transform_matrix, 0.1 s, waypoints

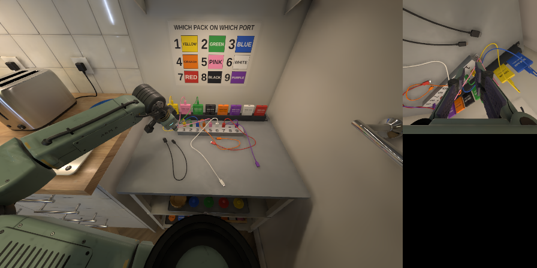R 703 136 121, 52 -6 -85, 64 68 34, 21. Base. Head 1 45. Camera 238 1 529, 71 1 -70, 1 -100 0
matrix: -0.560 0.644 0.521 0.703 0.726 0.684 -0.064 0.136 -0.398 0.343 -0.851 0.121; gripper: 0.021
base: 0.000 0.000 0.000
head: 0.010 0.778

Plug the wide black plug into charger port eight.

matrix: -0.834 0.396 0.385 0.710 0.421 0.907 -0.021 0.168 -0.358 0.144 -0.923 0.106
base: 0.001 0.000 0.000
head: 0.008 0.778
